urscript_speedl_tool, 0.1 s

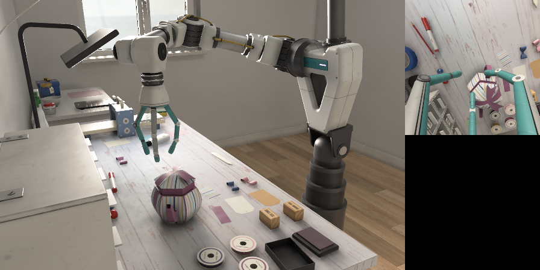R -140 370 921, 0 100 -1, 89 0 -45, 65, tips 0 -37 199, 35 20 200, -34 20 199. Base. Camera 532, -1 33 95, 100 3 0

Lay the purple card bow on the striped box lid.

speedl(in_tool([0.126, -0.171, 0.071, -0.02, 0.07, -0.28]), a=5)
rq_move(178)
set_thumb([0.000, 0.000, 0.000])
set_index([0.033, 0.020, 0.000])
set_middle([-0.021, 0.021, 0.000])
set_base([0.000, 0.000, 0.00])
